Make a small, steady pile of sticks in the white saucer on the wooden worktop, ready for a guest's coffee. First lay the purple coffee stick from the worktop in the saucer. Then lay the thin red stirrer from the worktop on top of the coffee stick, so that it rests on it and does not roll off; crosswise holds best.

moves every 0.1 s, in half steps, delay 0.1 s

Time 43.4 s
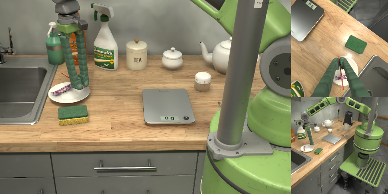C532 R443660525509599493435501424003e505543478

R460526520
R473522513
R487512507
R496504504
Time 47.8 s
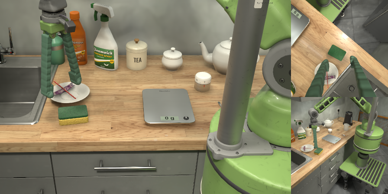C532 R436647497500600500436500424090e510516457

hold
hold
hold
hold
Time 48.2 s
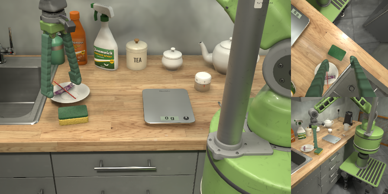C532 R436647497500600500436500424090e510516457

done
